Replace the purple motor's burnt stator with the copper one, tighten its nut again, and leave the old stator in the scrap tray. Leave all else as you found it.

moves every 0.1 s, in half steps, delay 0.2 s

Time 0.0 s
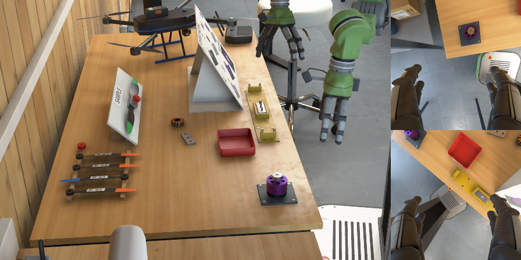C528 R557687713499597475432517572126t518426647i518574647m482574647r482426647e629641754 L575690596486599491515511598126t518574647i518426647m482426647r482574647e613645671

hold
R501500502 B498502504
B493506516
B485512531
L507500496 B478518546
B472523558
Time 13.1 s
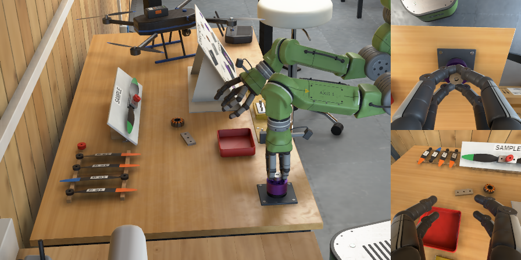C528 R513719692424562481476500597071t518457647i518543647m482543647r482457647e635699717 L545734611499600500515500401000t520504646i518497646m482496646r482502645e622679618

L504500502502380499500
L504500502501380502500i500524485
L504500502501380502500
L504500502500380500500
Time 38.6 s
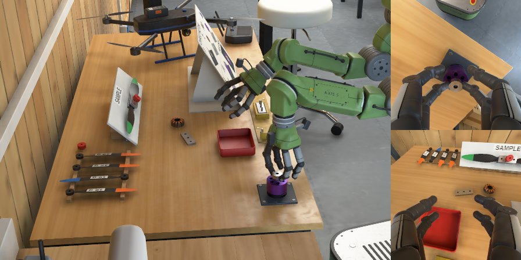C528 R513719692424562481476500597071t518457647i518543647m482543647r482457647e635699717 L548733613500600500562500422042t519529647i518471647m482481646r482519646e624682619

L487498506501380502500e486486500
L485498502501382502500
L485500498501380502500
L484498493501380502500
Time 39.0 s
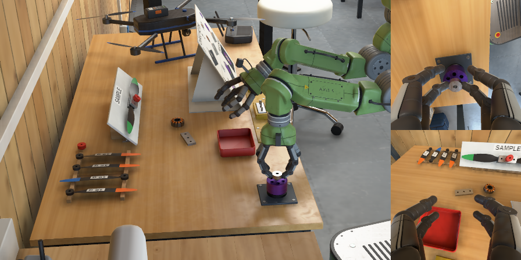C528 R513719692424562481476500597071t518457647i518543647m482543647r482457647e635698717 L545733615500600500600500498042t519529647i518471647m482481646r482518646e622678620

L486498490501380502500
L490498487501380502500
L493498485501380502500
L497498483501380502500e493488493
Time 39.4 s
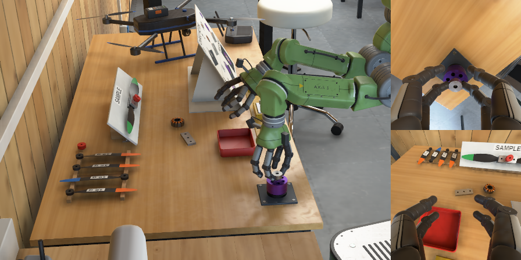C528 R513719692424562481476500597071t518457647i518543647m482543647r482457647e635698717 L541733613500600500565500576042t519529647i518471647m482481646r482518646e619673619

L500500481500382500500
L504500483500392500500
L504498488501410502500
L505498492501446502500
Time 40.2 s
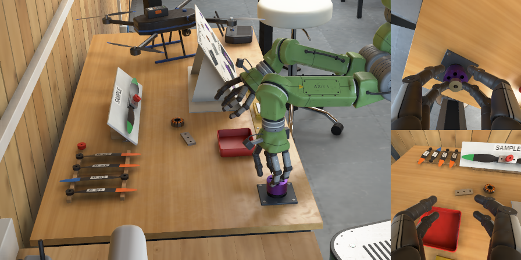C528 R513719692424562481476500597071t518457647i518543647m482543647r482457647e635698717 L541733608500600500453500588042t519529647i518471647m482481646r482519646e618668617

L501498502500508500500m500503499r500498499
L500498504500536500500t500501500i500499500m500499500r500501500
L499500510500566500500t500502500i500498500m500499500r500501500
L500500514498592501500t500503500i500497500m500498500r500501500
L501498516498608501500t500501500i500499500r500501500
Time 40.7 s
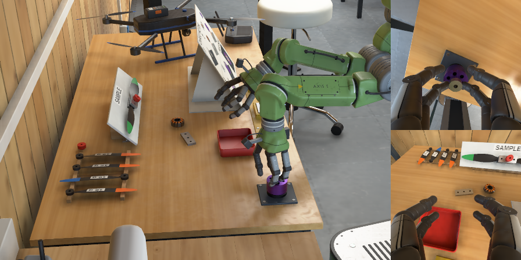C528 R513719692424562481476500597071t518457647i518543647m482543647r482457647e635698717 L541733609500600500463500593042t519529647i518471647m482481646r482520646e618668617

Re499500498 L505498516500614500500t500499500i500501500e503524505
L508500516500614500500t500498500i500502500m500498500r500502500
L513500513500614500500t500498500m500493500r500507500
L515498512500616500500
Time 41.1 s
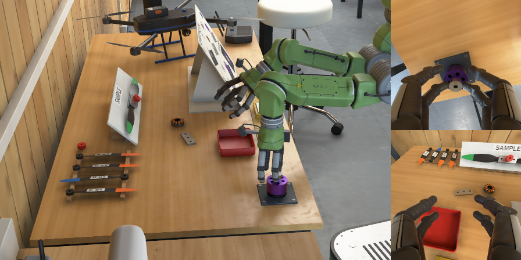C528 R513719692424562481476500597071t518457647i518543647m482543647r482457647e635698717 L541733612499600500536501593046t519531647i518469647m482479646r482521646e618671619

L517498508500616500500m500495500
L518498506499616498500r500503500
L518500503499614498500
Re497498499 L518500498500614500500m500499500e512526500
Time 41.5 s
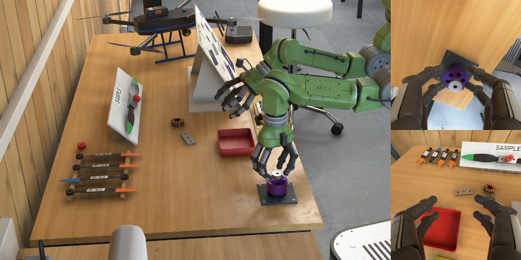C528 R513719692424562481476500597071t518457647i518543647m482543647r482457647e635698717 L543733615499600500594501535043t519529647i518471647m482472646r482528646e621675619

Re498496501 L517498494500614500500e511526498
Re500496500 L518500491499614498500e508522497
L514500489499616498500
L512500485499616498500
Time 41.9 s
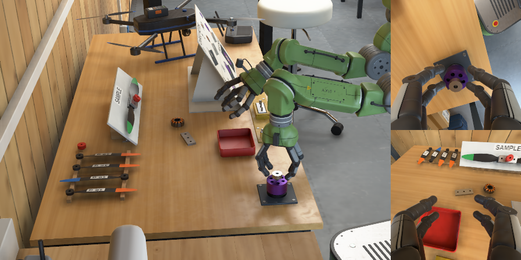C528 R513719692424562481476500597071t518457647i518543647m482543647r482457647e635698717 L547733614499600500589501454043t519529647i518471647m482471646r482529646e624680619

L508498483500614500500
L504498483500614500500
L501498483498616501500
L499500484498614501500
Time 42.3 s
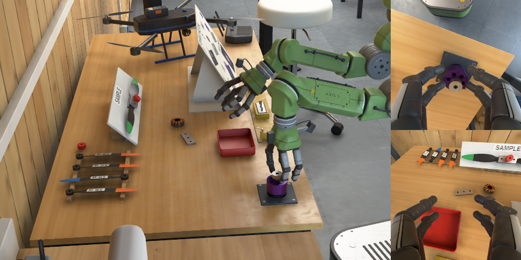C528 R513719692424562481476500597071t518457647i518543647m482543647r482457647e635697717 L549733611500600500524500403043t519529647i518471647m482471646r482529646e625684619

L496498486498602501500
L495498489499586498500
L496498493500550500500
L501500497500518500500
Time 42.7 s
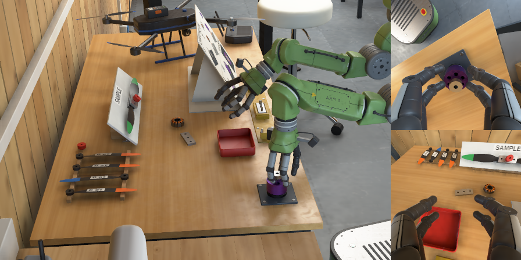C528 R513719692424562481476500597071t518457647i518543647m482543647r482457647e635697717 L549733608499600500446500416043t519529647i518471647m482471646r482529646e624687617

hold
L503498501
hold
hold
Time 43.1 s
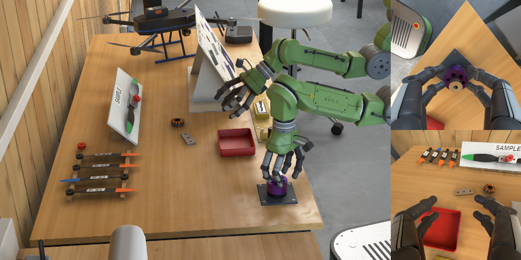C528 R513719692424562481476500597071t518457647i518543647m482543647r482457647e635697717 L548733607500600500428500430043t519529647i518471647m482471646r482529646e623687617

Lm500506502r500494502
Lm500511499r500489499
Lm500512498r500488498
Lm500513497r500487497
Lm500512496r500488497
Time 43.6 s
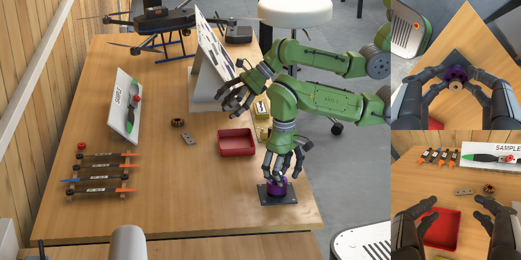C528 R513719692424562481476500597071t518457647i518543647m482543647r482457647e635697717 L548733607500600500429500430043t519529647i518471647m482478647r482522647e623687617

Lm500513496r500487496
Lm500513495
hold
Lr500488495
hold
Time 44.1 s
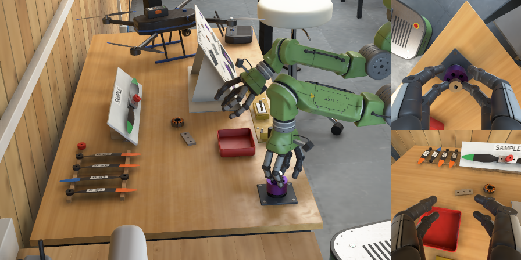C528 R513719692424562481476500597071t518457647i518543647m482543647r482457647e635697717 L548733607500600500429500430043t519529647i518471647m482481646r482520646e623687617

hold
L505498504500464500500
L508498509500428500500
Re497498499 L508498514500402500500e509496506
L506498517501390502500
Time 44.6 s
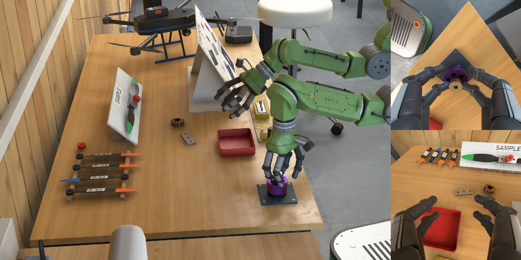C528 R513719692424562481476500597071t518457647i518543647m482543647r482457647e635697717 L548733607500600500436500423043t519529647i518471647m482481646r482519646e623687617

L503498520501384502500
L500498519500382500500
L496498517500382500500
L492498514500384500500
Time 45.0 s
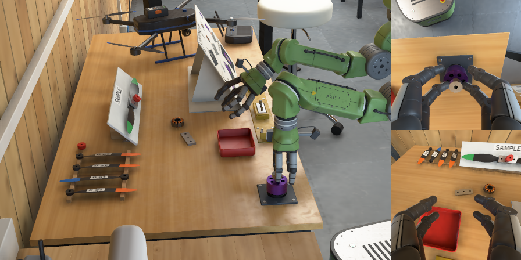C528 R513719692424562481476500597071t518457647i518543647m482543647r482457647e635697717 L549733611499600500507500400043t519529647i518471647m482481646r482519646e625685618

L489496512501384502500
L487496510501382502500e487484501
L485498507501382502500
L483500503501384502500
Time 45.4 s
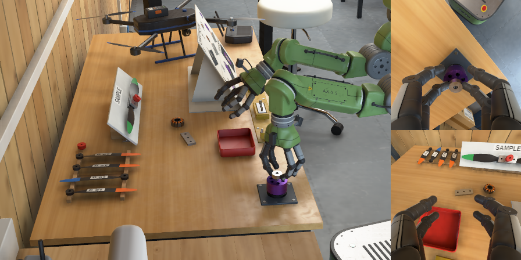C528 R513719692424562481476500597071t518457647i518543647m482543647r482457647e635697717 L547733614500600499580500440043t519529647i518471647m482481646r482519645e624680620

L483498499501382502500
L485496495501382502500
L488498491501384502500
L488498489501384502500e485484495
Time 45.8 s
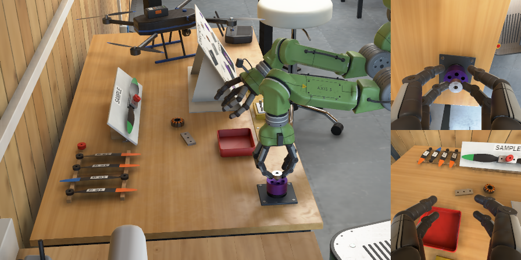C528 R513719692424562481476500597071t518457647i518543647m482543647r482457647e635697717 L543733615500600500597500522043t519529647i518471647m482481646r482519645e621676620

L492498486500382500500e487486494
L495498484500382500500
L498498482500384500500
L501496483499388503500
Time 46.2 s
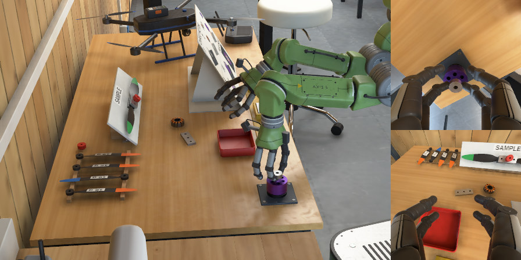C528 R513719692424562481476500597071t518457647i518543647m482543647r482457647e635697717 L541732613500600500546500589043t519529647i518471647m482481646r482519645e618672619

L503486489499416503500
L505478492500446500500
L502474496500474500500
L502474499
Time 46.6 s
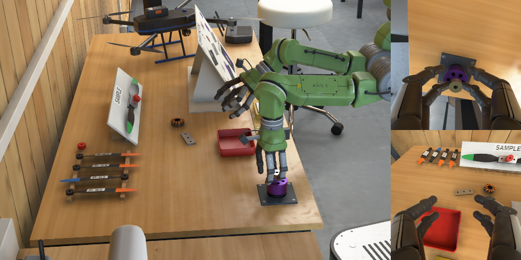C528 R513719692424562481476500597071t518457647i518543647m482543647r482457647e635697717 L540731609499600500472500596043t519529647i518471647m482481646r482519645e618667617

L503484501
hold
hold
hold
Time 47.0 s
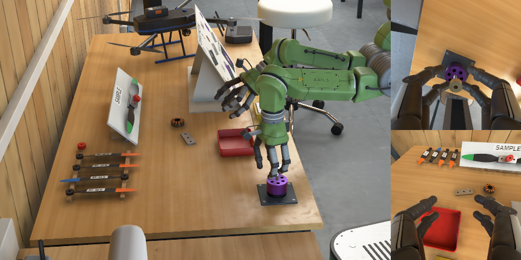C528 R513719692424562481476500597071t518457647i518543647m482543647r482457647e635697717 L540727609499600500461500592043t519529647i518471647m482482645r482519645e618665617

L504498514500506500500
L506498532500512500500
L509498556500518500500
L511496575500526500500
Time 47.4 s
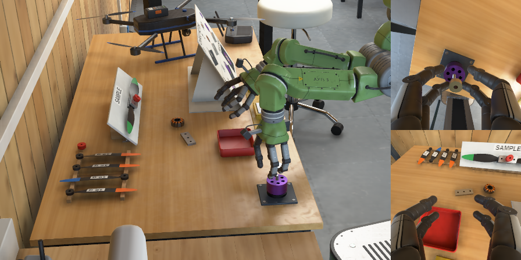C528 R513719692424562481476500597071t518457647i518543647m482543647r482457647e635697717 L541727611500600500464500593043t519529647i518471647m482482645r482519645e618665618

Re497498499 L514496590500532500500e508508532
L514498595502532499500e506510532
L513508586501532497500
L511522571502532499500
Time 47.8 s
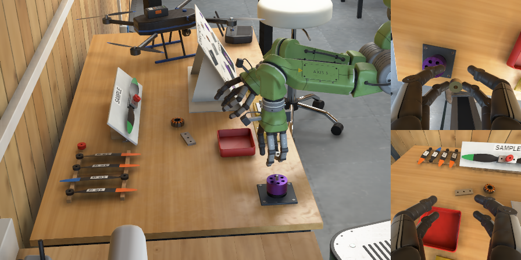C528 R513719692424562481476500597071t518457647i518543647m482543647r482457647e635696717 L543727627499600499483500598043t519529647i518471647m482482645r482519645e620666623

L509542549502530499500
L507562526500530500500
L504564510501526502500
L502558503501520502500
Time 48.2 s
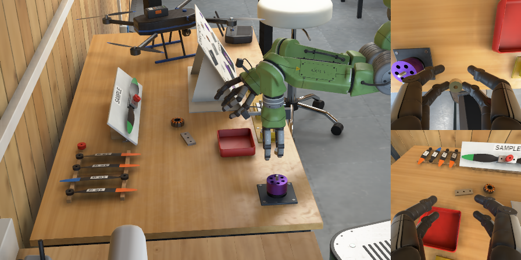C528 R513719692424562481476500597071t518457647i518543647m482543647r482457647e635697717 L545733640501600499505501600043t519529647i518471647m482482645r482519645e621669628

L503544501501512502500
L503528501
L502514499
L502506499500500500500
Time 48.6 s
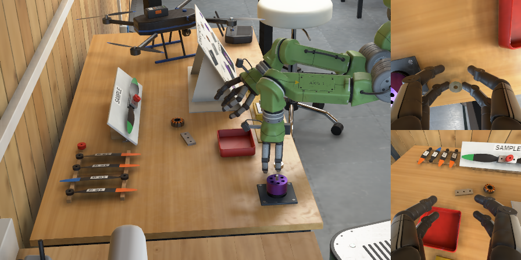C528 R513719692424562481476500597071t518457647i518543647m482543647r482457647e635697717 L545745641500600500518500598043t519529647i518471647m482482645r482519645e621674629

L502502499
hold
hold
Lm500492500r500509500
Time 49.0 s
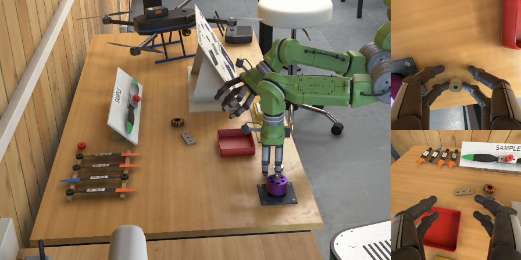C528 R513719692424562481476500597071t518457647i518543647m482543647r482457647e635697717 L545746641500600500518500598042t519529647i518471647m482482645r482519645e620675629

Lm500493499r500508499
hold
Lm500491500r500509500
Lm500492501r500506501
Lm500494501r500503501
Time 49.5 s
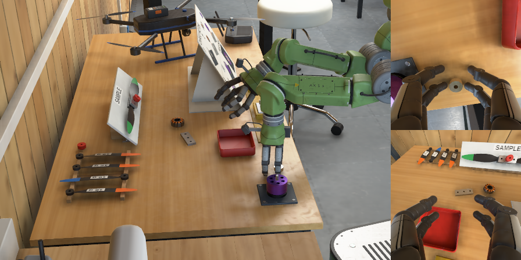C528 R513719692424562481476500597071t518457647i518543647m482543647r482457647e635697717 L545746641500600500518500598042t519529647i518471647m482475645r482526644e621675629

Lm500498500
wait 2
L502492499t500507500i500493500m500495501r500505501
L502482499t500512500i500485500m500490502r500511502
L502466496500500504500t500513500i500485500m500488501r500513501
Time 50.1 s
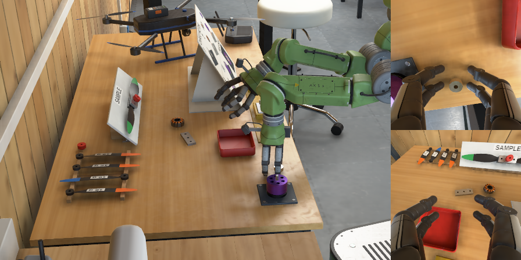C528 R513719692424562481476500597071t518457647i518543647m482543647r482457647e635697717 L545746641500600500518500598042t519529647i518471647m482469645r482530645e621675629

L503452493500498507500i500491500
L504436483498496513500
L503428475499494522500
Re497498499 L505432462500492531500e562512483
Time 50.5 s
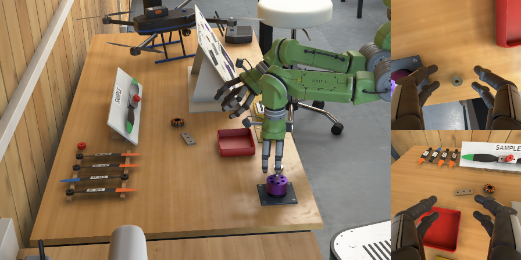C528 R513719692424562481476500597071t518457647i518543647m482543647r482457647e635697717 L545740641498600500518501598070t519543647i518457647m482458647r482542647e623673628

Re498496501 L506444449501490539500e577534480
L507460435500486549500
R502498499 L508476426502484556500
L509492424503486562500
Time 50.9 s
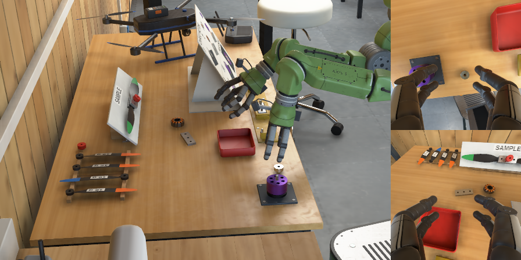C528 R513719692424562481476500597071t518457647i518543647m482543647r482457647e635696717 L545726633476597499512504599071t519543647i518456647m482456646r482544647e636676625

L510506425504486563500
L511514439503488557500
L509518454503490547500
L506518472502494534500
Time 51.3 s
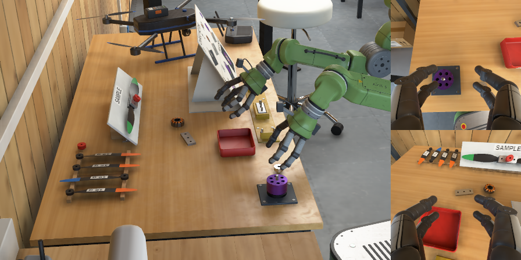C528 R513719692424562481476500597071t518457647i518543647m482543647r482457647e635696717 L545723618439579497499503600071t519543647i518456647m482456646r482544647e660685622

L505516485500496523500
L503510493500498512500
L503504498
hold
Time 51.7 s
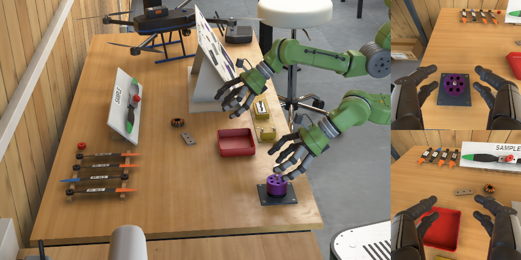C528 R513719692424562481476500597071t518457647i518543647m482543647r482457647e635696717 L546726611421561495494500600071t519543647i518456647m482456646r482544647e672690623

hold
Re503486501 L500506500e500488500
L498512501e497490499
L496522500
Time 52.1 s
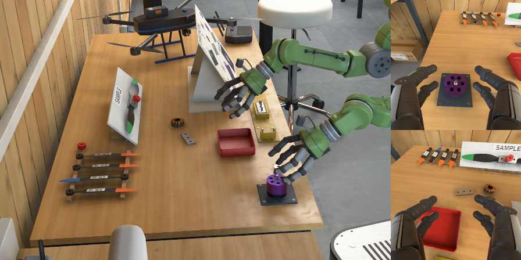C528 R513719692424562481476500597071t518457647i518543647m482543647r482457647e635696717 L546726610420560495494500600071t519543647i518456647m482456646r482544647e673690623

L496532500
L493530500
L496532500498500501500
L496524500
